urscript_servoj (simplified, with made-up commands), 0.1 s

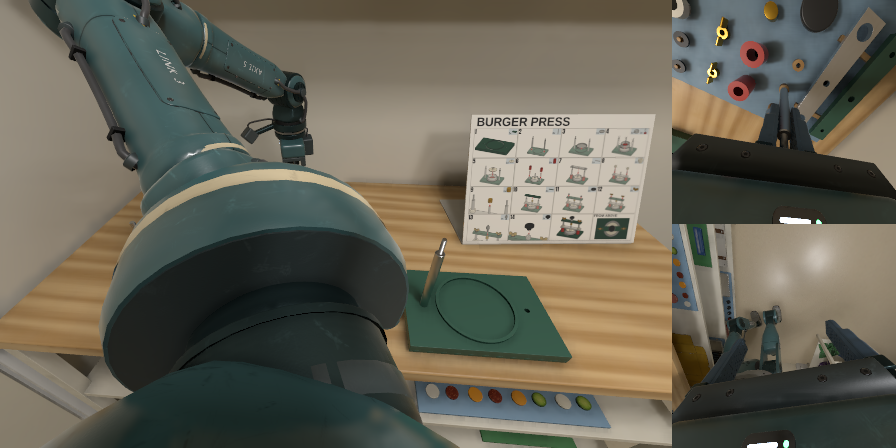R joints -9 120 31 128 -55 86 -132, 307 -281 263, 0 0 -100, 0 -100 0, 110. L joints 36 131 -75 95 -56 61 134, 139 663 129, 0 1 -100, 11 99 0, 15. Torso joints 424. Base. Head 72 39. Camera 55 82 483, 23 74 -64, 95 -30 0
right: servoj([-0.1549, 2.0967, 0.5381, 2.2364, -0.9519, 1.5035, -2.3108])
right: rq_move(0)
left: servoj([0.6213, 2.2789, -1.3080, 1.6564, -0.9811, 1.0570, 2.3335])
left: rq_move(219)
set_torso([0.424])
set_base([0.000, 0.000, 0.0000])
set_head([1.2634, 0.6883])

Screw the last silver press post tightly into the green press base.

right: servoj([-0.1537, 2.0970, 0.5388, 2.2351, -0.9503, 1.5052, -2.3116])
left: servoj([0.6352, 2.3002, -1.2819, 1.6521, -0.9804, 1.1005, 2.3316])
left: rq_move(255)
